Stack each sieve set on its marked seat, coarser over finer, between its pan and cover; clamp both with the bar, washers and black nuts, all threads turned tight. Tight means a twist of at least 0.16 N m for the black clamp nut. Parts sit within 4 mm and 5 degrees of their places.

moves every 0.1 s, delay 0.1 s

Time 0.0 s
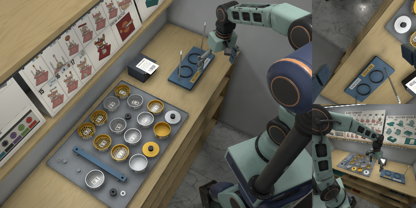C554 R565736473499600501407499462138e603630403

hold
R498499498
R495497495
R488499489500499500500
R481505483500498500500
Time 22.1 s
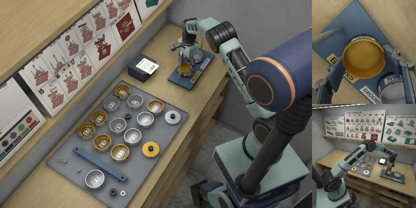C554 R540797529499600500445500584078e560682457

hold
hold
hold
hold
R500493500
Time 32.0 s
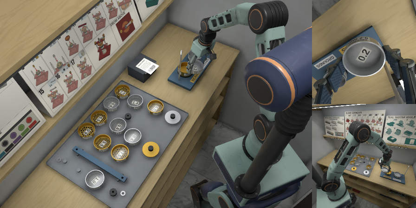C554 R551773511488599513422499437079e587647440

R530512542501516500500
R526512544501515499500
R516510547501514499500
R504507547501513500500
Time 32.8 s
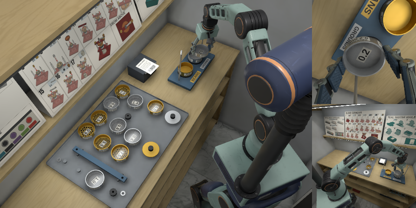C554 R559780548494599516404499472079e583670460

R490507514501501500500
R495507509
R497504504
R499502501
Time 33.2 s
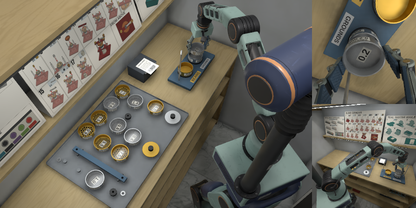C554 R555783553495599516404500474079e580679464

hold
hold
R500505500
R500510501
R499514501
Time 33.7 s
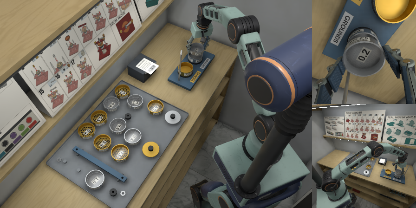C554 R555784553495598517404500474079e580680464

R500514501501500500500
R500511500
R500508499
R500505500
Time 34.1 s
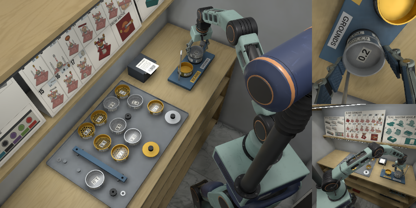C554 R555790554495598518404500474079e579683466

R500502500500500500512
R500501500
hold
hold
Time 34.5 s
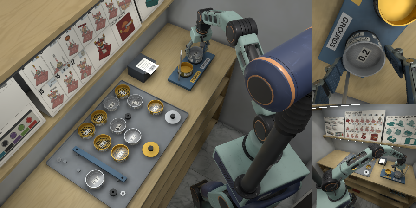C554 R555791554495598518404500474091e579683466

hold
hold
R500492500
R501484499
R505479492
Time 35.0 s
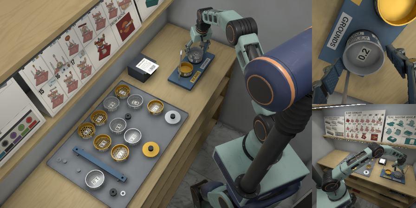C554 R555789554495598518404500474091e579683466

R511480483
R519486470500498501500
R523494460500495501500
R511499453500493500500
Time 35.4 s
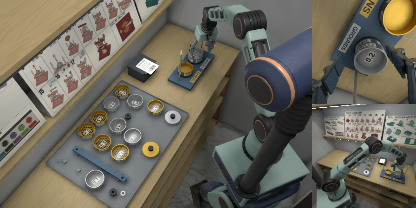C554 R561782544494598518404499472091e583670460

R493501449499492500500
R476502450499492500500
R469503455500492500500
R464503457500491500500
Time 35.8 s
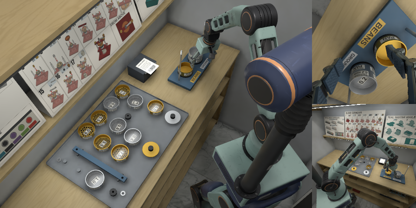C554 R557783523491598518408499460091e585657450

R462503459500490500500
R461503460500489500500
R460503461500489500500
R459503462500490500500
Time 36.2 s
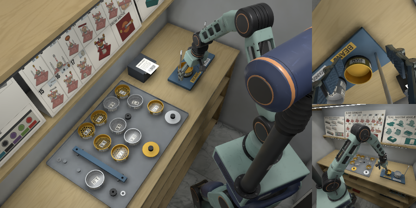C554 R540784505489598518415500447091e578651442

R459503463500489500500
R458503463500488501500
R457502464500489501500
R458503465500489501500
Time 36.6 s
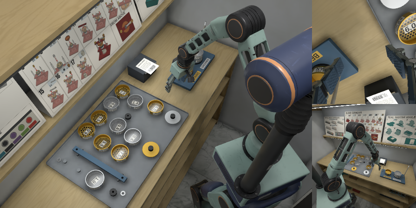C554 R523785488485598516425500433091e570650436

R457503465500488501500
R457503465501488501500
R456503466501489501500
R456503465500489501500
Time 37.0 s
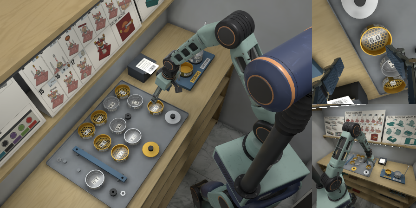C554 R504787473482597515438500421091e561650430

R457503465500489501500
R457503466500489501500
R457504466500489501500
R457504465500489501500
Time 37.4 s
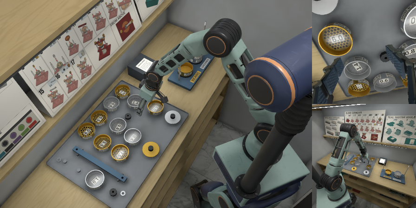C554 R485788457479597512452500412091e551653424

R457504465501490501500
R457504466501491501500
R457504466500491501500
R457504466500491501500
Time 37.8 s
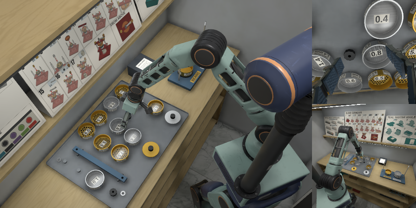C554 R466790442477597509466501406091e541658418

R458505467500492501500
R462505469500493501500
R467505473500495501500
R472505478500496501500
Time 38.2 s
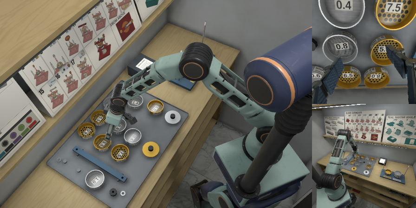C554 R449792428476597506477500403091e532666412

R477506482
R484506487500499501500
R489505491
R495503496
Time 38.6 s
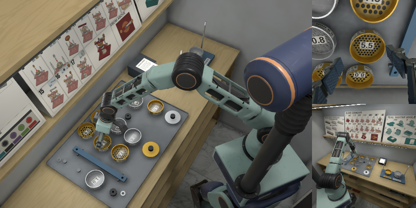C554 R440794420475597506479500402091e527673408

hold
hold
hold
R500505499
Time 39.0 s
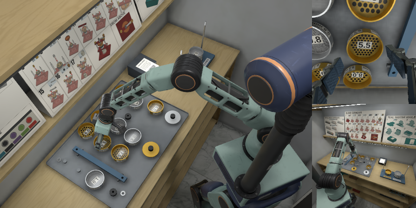C554 R439795420474597506479500402091e526674407

R500511497
R500516497
R500516498499500500500
R500513499
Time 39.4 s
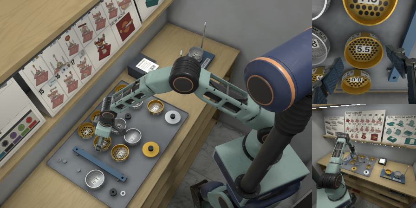C554 R439800419474597505479500402091e524676407

R500509500
R500506500
hold
hold
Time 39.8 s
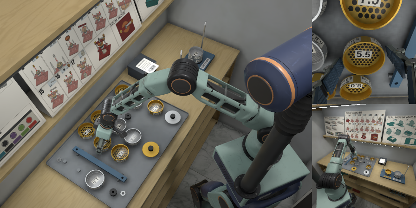C554 R439803419474597505479499402091e523679408

R501500500500500501481
hold
R500500500500500500500
hold
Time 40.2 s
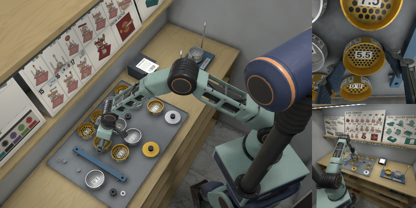C554 R439803419474596505479499402079e523679408

hold
R500500500500500500492
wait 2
R500493500
R501485500
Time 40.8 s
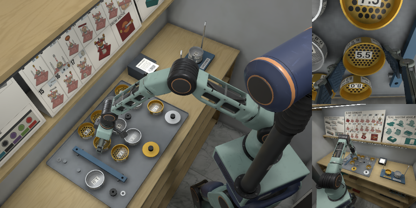C554 R439803419474596505479499402079e523679408

R504477503
R510473507
R520471514
R529473520
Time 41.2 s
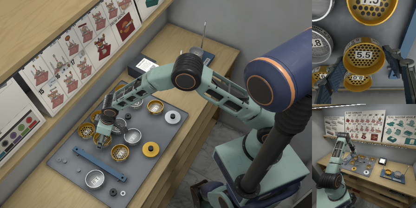C554 R441795420474596505479499402079e527672408

R537478526500499499500
R541482529
R542487529
R543490530499499500500
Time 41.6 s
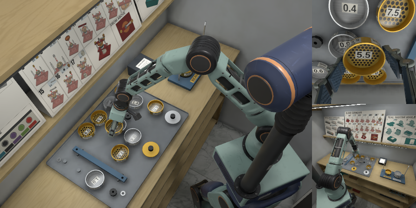C554 R456785431474596505480500402079e539660414

R543493530
R543494531
R544495530500499499500
R544496530
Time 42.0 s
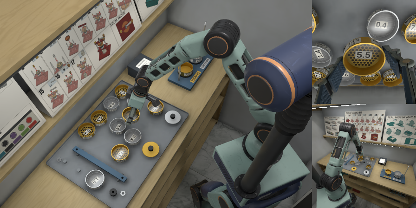C554 R475781444473596504481499402079e552652423

R543498530
R543499530499499500500
R544499531
R544499531500499500500
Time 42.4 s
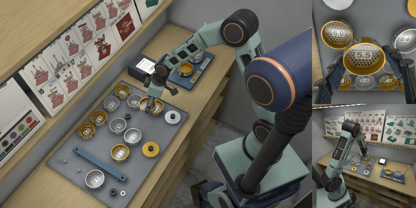C554 R494780458473596504483499401079e566648431

R543499531
R543500531500499499500
R542500532
R542500533500499500500
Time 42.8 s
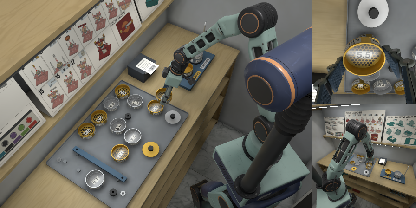C554 R513780472473596504484499401079e580647438

R542499533
R541499534
R539500535500499500500
R538501537
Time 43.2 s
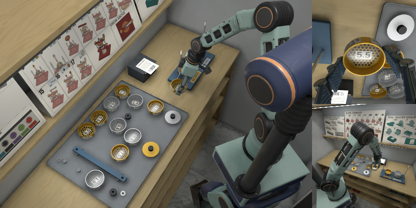C554 R531780486473596503485499401079e594649444

R536500540
R532500542
R522500544500499499500
R509501546
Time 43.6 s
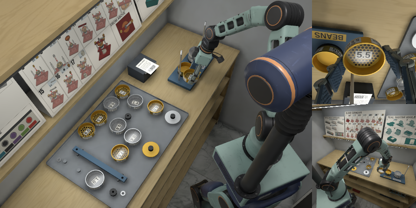C554 R546780504473596503487499401079e605654450

R494501541
R484502534
R482503527
R485506521
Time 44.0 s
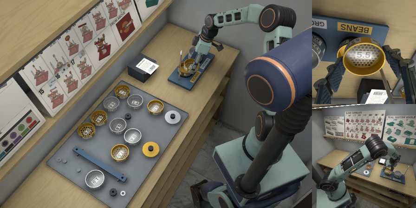C554 R546780522474597502488498401079e603665459

R491507514
R495507508
R498505503
hold
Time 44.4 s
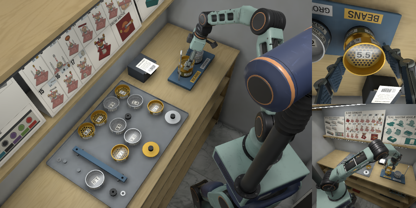C554 R541783528474597502488499401079e599671463

hold
R500499500
R500500500
R499504501
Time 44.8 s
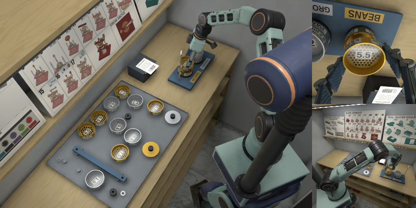C554 R541784529474596503487499401079e599671463

R499509502501499500500
R499513502
R500513501
R500510501
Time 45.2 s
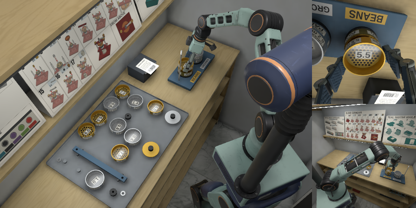C554 R541788529474596503488500401079e598673464

R500507501
R500504500
R500502500500500500512
hold
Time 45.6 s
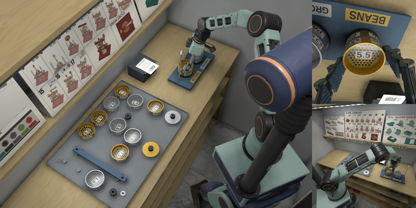C554 R541791530474596503488500401079e598675465

hold
hold
hold
hold
R500492500
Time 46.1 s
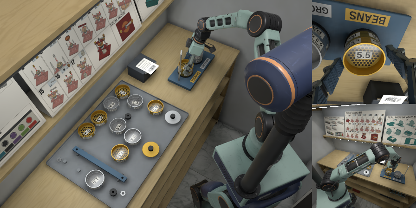C554 R541791530474596503488500401091e598676465

R500484499
R503476496
R507473490
R515477477
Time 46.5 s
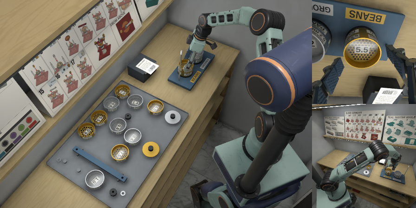C554 R541783528474596503488500401091e599672463

R521485464
R518494455500499499500
R509500451499498499500
R493504451499498499500
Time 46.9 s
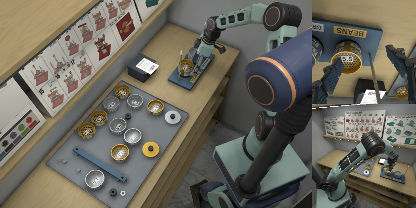C554 R549778512474597504489501401091e605658453

R480505453499498499500
R471506454499497498500
R467506457
R465506459499498499500
